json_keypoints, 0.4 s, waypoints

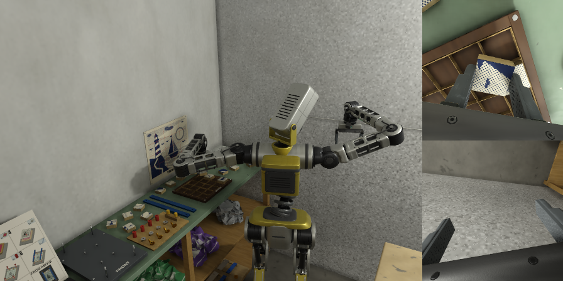R 313 -344 235, 0 0 -100, 0 100 0, 110. L 228 482 61, 1 0 -100, 56 -83 1, 45. Base. Camera -1494 -64 920, 90 25 -35, 25 -97 -6
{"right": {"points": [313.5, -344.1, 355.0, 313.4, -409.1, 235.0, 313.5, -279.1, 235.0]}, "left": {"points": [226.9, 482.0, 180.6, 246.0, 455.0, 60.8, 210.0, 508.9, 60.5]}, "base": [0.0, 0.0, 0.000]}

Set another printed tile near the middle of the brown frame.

{"right": {"points": [312.8, -344.0, 354.8, 312.7, -409.0, 234.9, 312.9, -279.0, 234.8]}, "left": {"points": [161.1, 480.8, 180.7, 157.6, 453.3, 60.7, 165.0, 507.7, 60.6]}, "base": [-0.4, 0.0, 0.000]}
